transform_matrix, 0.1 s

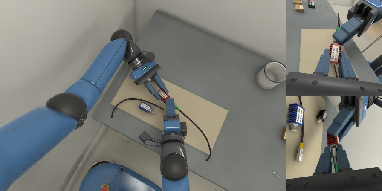R 502 22 111, 83 42 -37, 28 26 93, 17. L 527 68 100, -31 -85 -42, -94 34 0, 24. Base. Camera 268 3 871, 27 14 -95, 48 -88 0
right matrix: -0.485 0.280 0.829 0.502 0.869 0.257 0.422 0.022 -0.095 0.925 -0.368 0.111; gripper: 0.017
left matrix: -0.142 -0.940 -0.311 0.527 -0.397 0.342 -0.852 0.068 0.907 0.003 -0.422 0.100; gripper: 0.024
base: 0.000 0.000 0.000

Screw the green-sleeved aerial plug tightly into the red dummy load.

right matrix: -0.460 0.368 0.808 0.502 0.888 0.216 0.406 0.022 -0.025 0.904 -0.426 0.112; gripper: 0.000
left matrix: -0.142 -0.940 -0.311 0.527 -0.395 0.342 -0.853 0.069 0.908 0.002 -0.420 0.101; gripper: 0.000
